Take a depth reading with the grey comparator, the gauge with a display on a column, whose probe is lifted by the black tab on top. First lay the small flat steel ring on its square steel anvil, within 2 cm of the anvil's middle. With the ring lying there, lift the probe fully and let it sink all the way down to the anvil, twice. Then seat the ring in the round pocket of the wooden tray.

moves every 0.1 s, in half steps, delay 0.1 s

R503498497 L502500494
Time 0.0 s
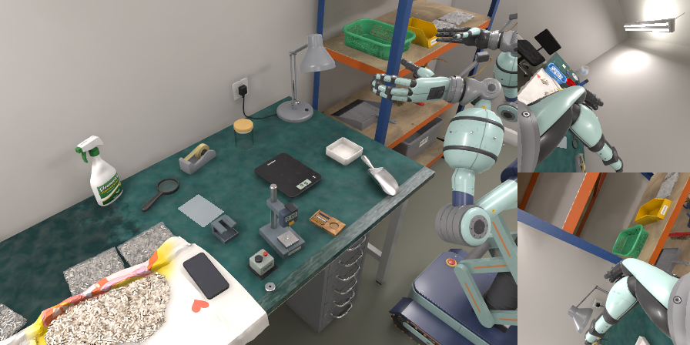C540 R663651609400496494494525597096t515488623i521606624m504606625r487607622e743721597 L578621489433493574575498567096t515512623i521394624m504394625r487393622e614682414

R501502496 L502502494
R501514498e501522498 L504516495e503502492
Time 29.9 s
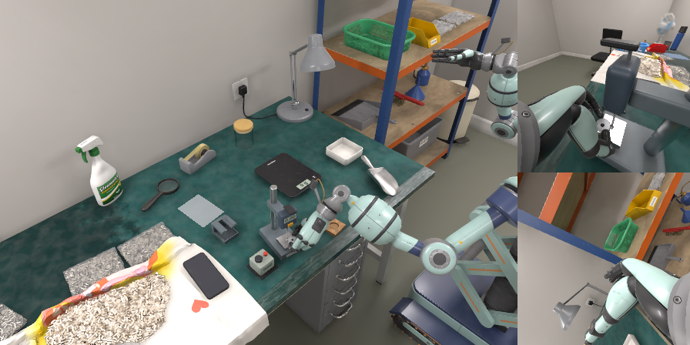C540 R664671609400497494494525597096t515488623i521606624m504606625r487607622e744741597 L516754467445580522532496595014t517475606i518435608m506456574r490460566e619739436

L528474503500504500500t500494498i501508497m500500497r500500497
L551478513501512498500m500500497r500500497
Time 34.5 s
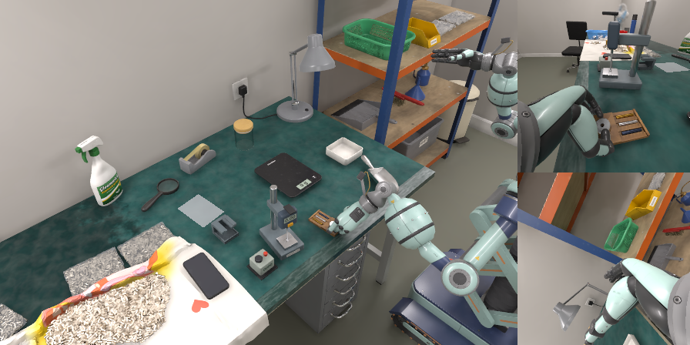C540 R664671609400497494494525597096t515488623i521606624m504606625r487607622e744741597 L553762489461584539564494576014t517474607i517435609m506455563r490458556e634750425

L503504497
L501506498
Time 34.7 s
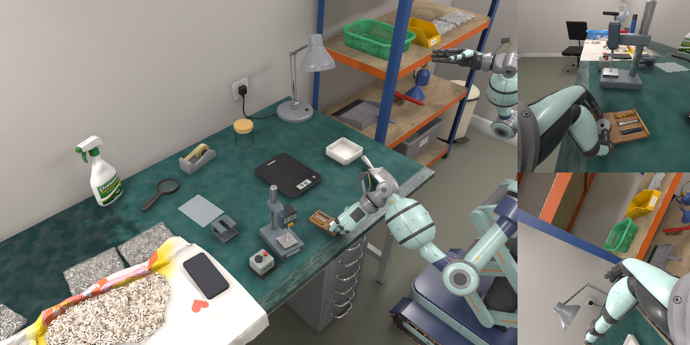C540 R664671609400497494494525597096t515488623i521606624m504606625r487607622e744741597 L553762489461584539564494576014t517474607i517435609m506455563r490458556e634750425

L503508497
L503510497
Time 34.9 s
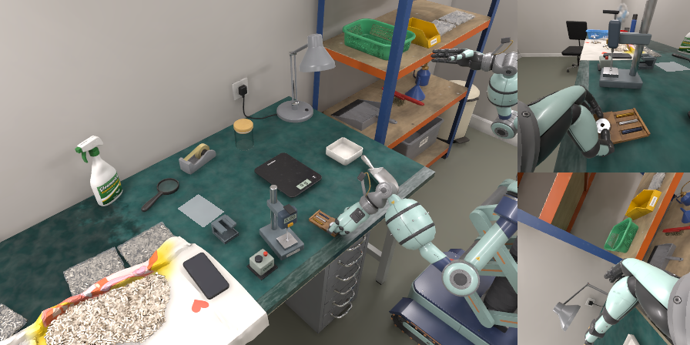C540 R664671609400497494494525597096t515488623i521606624m504606625r487607622e744741597 L553763489461584539564494576014t517474607i517435608m506455563r490458556e635751425

L501496498
hold
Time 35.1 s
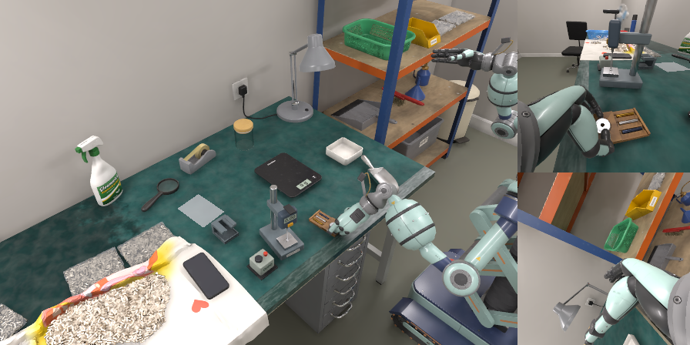C540 R664671609400496494494525597096t515488623i521606624m504606625r487607622e744741597 L553763489461583539564494576014t517474607i517435608m506455563r490458556e635751425

hold
hold
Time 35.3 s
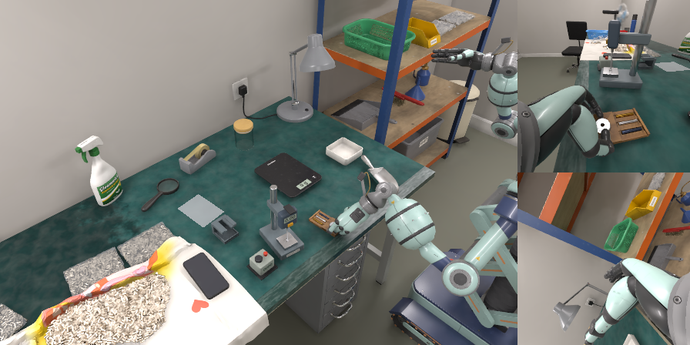C540 R664671609400497494494525597096t515488623i521606624m504606625r487607622e744741597 L553763489461584539564494576014t517474607i517435608m506455563r490458556e635751425

L503498497
R503498497
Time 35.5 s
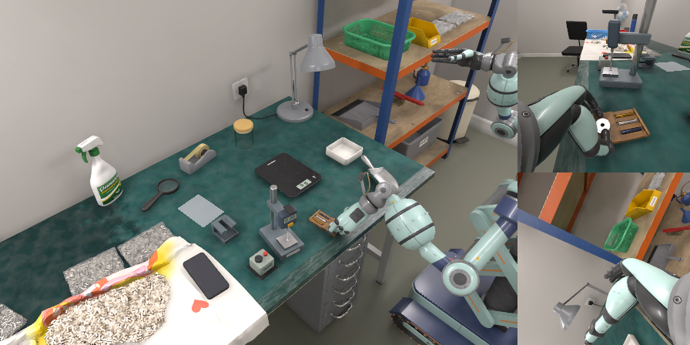C540 R664671609400497494494525597096t515488623i521606624m504606625r487607622e744741597 L553763489462584539564494576014t517474607i517435608m506455563r490458556e635751425

hold
hold
hold
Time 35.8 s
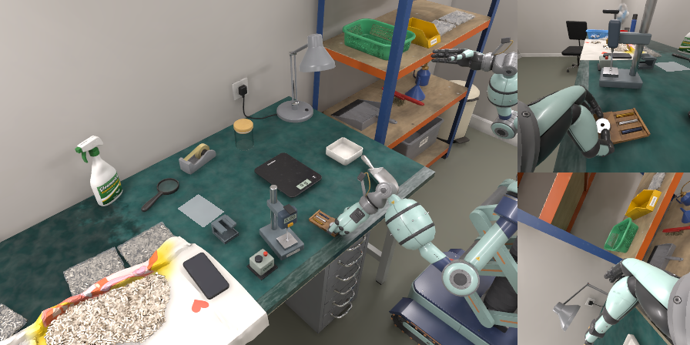C540 R664671609400497494494525597096t515488623i521606624m504606625r487607622e744741597 L553763489461584539564494576014t517474607i517435608m506455563r490458556e635751425

L503500497
hold
hold
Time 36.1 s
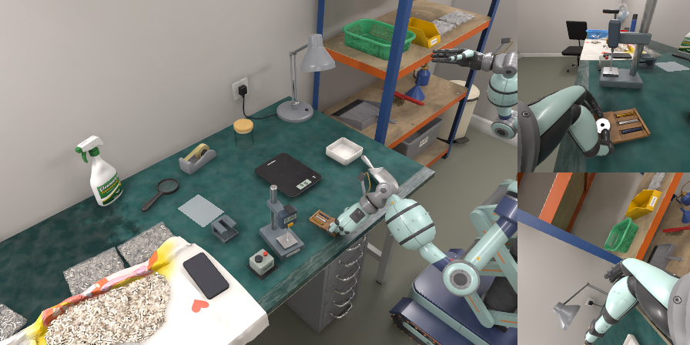C540 R664671609400497494494525597096t515488623i521606624m504606625r487607622e744741597 L553763489461584539564494576014t517474607i517435608m506455563r490458556e635751425

Lt499494497r500499500
Lt500497499i501504499
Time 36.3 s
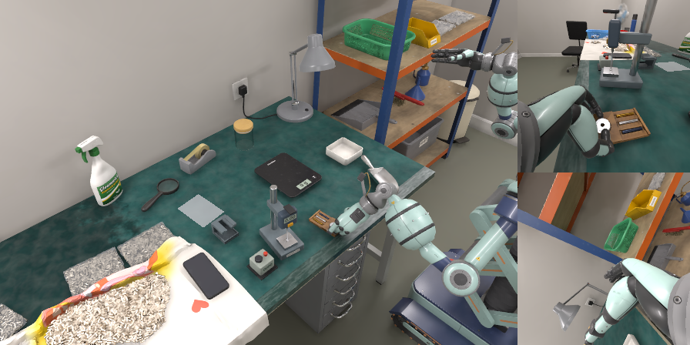C540 R664671609400497494494525597096t515488623i521606624m504606625r487607622e744741597 L553763489461584539564494576014t517474607i517435608m506455563r490458556e635751425

Lt501500500i500500501r500501500
Lt500501500i500499500r500501500
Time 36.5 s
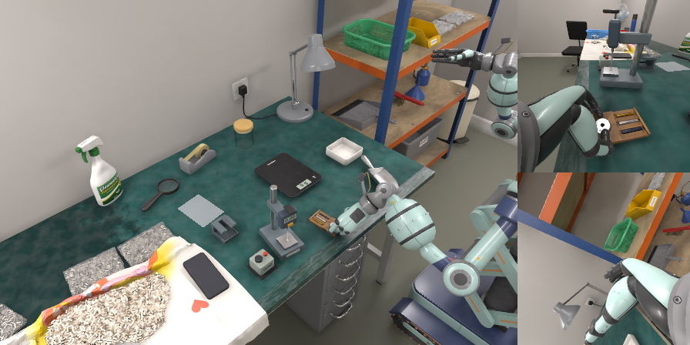C540 R664671609400497494494525597096t515488623i521606624m504606625r487607622e744741597 L553763489461584539564494576014t517474608i518435609m506455563r490457556e635751425

hold
Lt500502500i500498500
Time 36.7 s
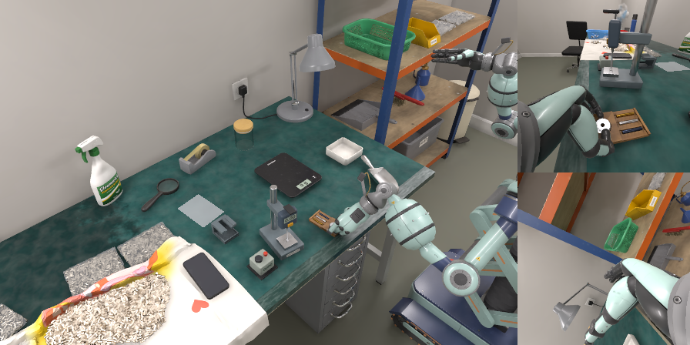C540 R664671609400497494494525597096t515488623i521606624m504606625r487607622e744741597 L553763489461584539564494576015t517474607i517434609m506455563r490458556e635751425

Lt500502500i500498500
Lt499505500i499493500m500500501r500500501
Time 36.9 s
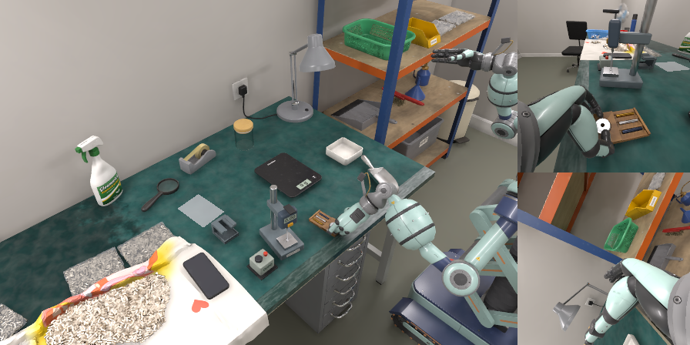C540 R664671609400497494494525597096t515488623i521606624m504606625r487607622e744741597 L553763489461584539564494576016t517476607i517434609m506455563r490458556e635751425

Lt498507500i498489499m500501505r500501505
Lt499505499i498489498m500502507r500502506
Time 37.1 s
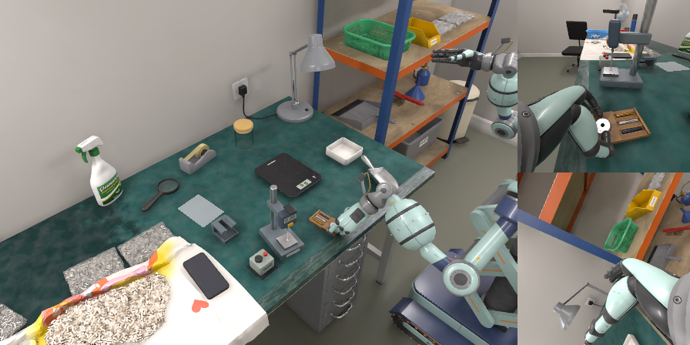C540 R664671609400497494494525597096t515488623i521606624m504606625r487607622e744741597 L553763489461584539564494576021t517478607i517430608m506455564r490458557e635751425

Lt500502499i499492498m500501507r500502506
Lm500500506r500501505
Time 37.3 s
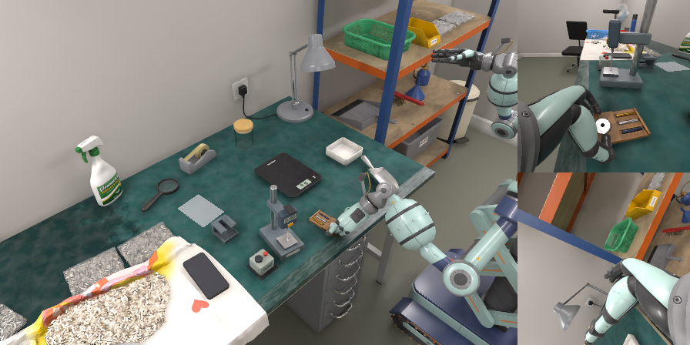C540 R664671609400497494494525597096t515488623i521606624m504606625r487607622e744741597 L553763489461584539564494576027t516482607i516423607m506457569r490460561e635751425

Li500501501
L504484495i500504501m500500503
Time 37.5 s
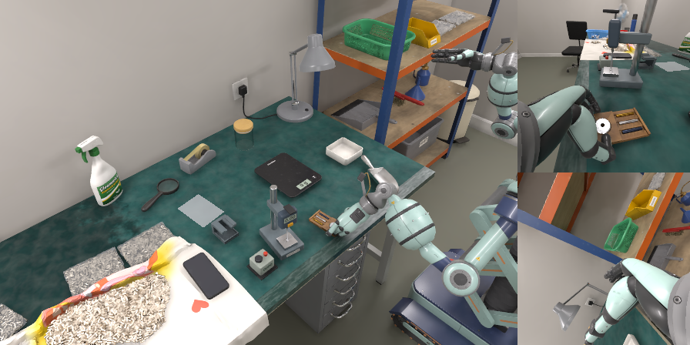C540 R664671609400497494494525597096t515488623i521606624m504606625r487607622e744741597 L553763489461584539564494576028t516482607i516420606m506457572r490460564e635751425

L509462491r500500501
L520442479501502504500m500500501
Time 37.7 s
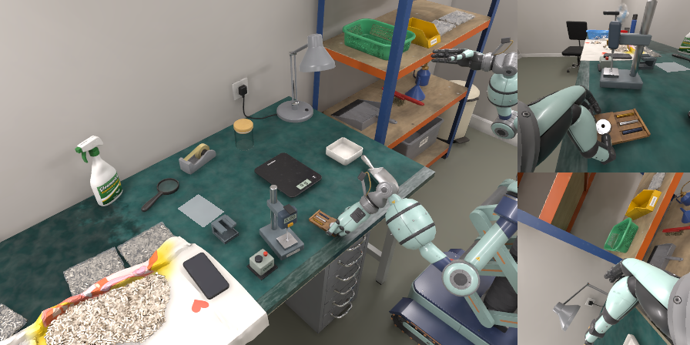C540 R664671609400497494494525597096t515488623i521606624m504606625r487607622e744741597 L553761488461584539564494576027t516482606i516423607m506457574r490460565e635751425

L532436467502506507500i500501500e499484477
L542434455503508509500e513486462
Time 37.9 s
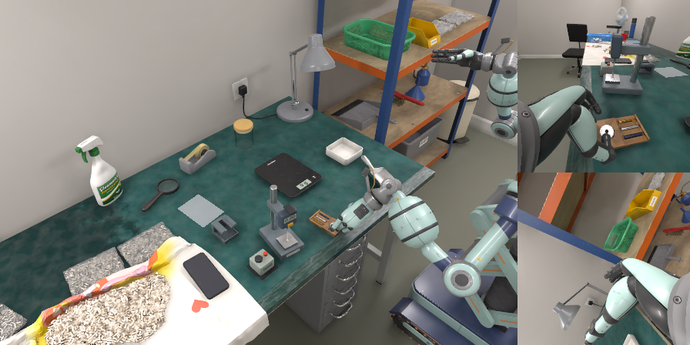C540 R664671609400497494494525596096t515488623i521606624m504606625r487607622e744741597 L555755486460583539565495576026t516482606i516424607m506457574r490460566e634749424

L549432449504510512500e522492459
L547442453503508511500e524496466
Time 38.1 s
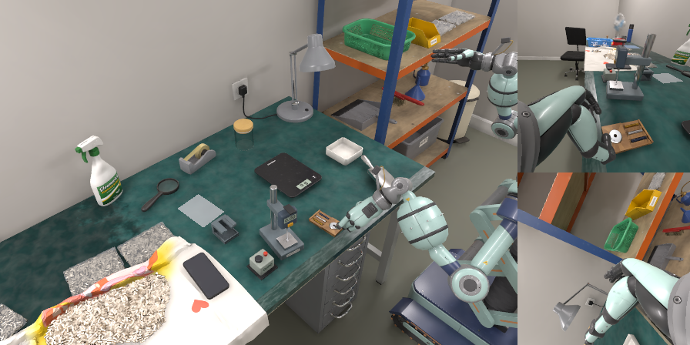C540 R664671609400496494494525597096t515488623i521606624m504606625r487607622e744741597 L560748482458581542568497573026t516482606i516425607m506457574r490460566e637748419

L537456464501506509500
L522474478
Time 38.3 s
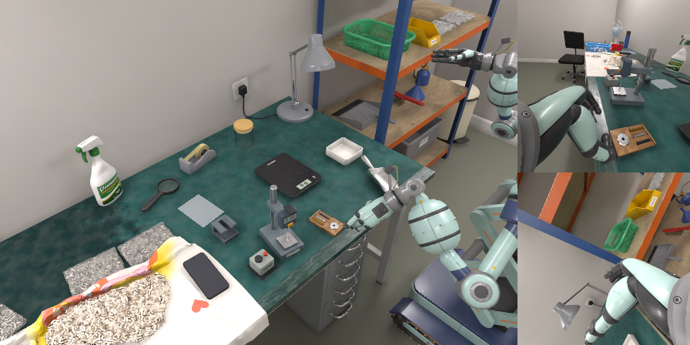C540 R664671609400496494494525597096t515488623i521606624m504606625r487607622e744741597 L565742477456579544570499571026t516482606i516425607m506457574r490460566e641748414

L510490489501502503500
hold
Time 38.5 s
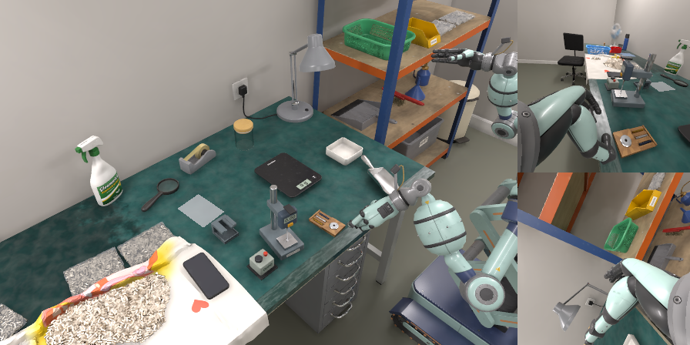C540 R664671609400496494494525597096t515488623i521606624m504606625r487607622e744741597 L566739476456578544571500571026t516482606i516425607m506457574r490460566e643748412

hold
hold
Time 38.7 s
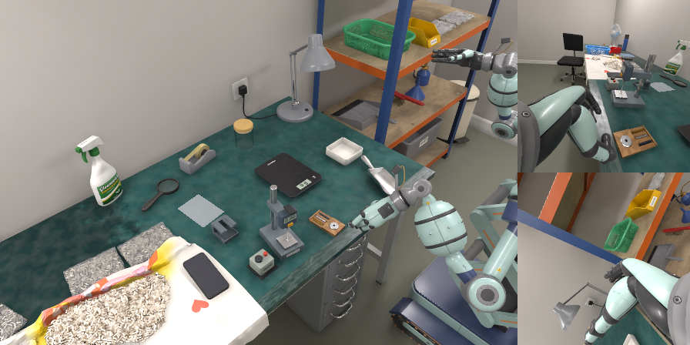C540 R664671609400497494494525597096t515488623i521606624m504606625r487607622e744741597 L566739475456578545571500570026t516482606i516425607m506457574r490460566e644748412

hold
hold
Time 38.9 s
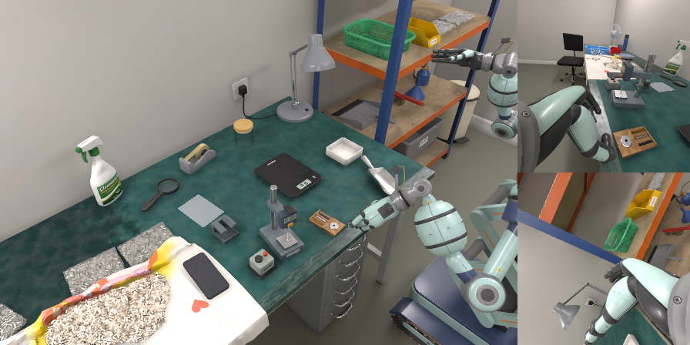C540 R664671609400497494494525597096t515488623i521606624m504606625r487607622e744741597 L566739475456578545571500570026t516482606i516425607m506457574r490460566e644748412

hold
hold
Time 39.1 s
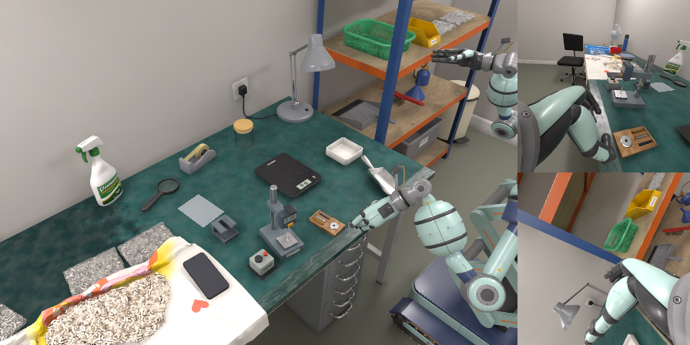C540 R664671609400497494494525597096t515488623i521606624m504606625r487607622e744741597 L566739475456578545571500570026t516482606i516425607m506457574r490460566e644748412

hold
hold
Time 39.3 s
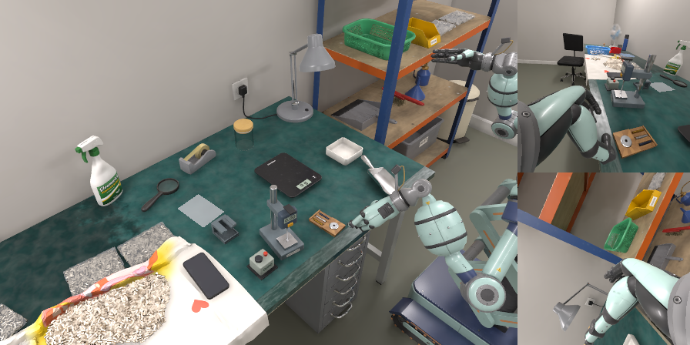C540 R664671609400497494494525597096t515488623i521606624m504606625r487607622e744741597 L566739475456578545571500570026t516482606i516425607m506457574r490460566e644748412

done
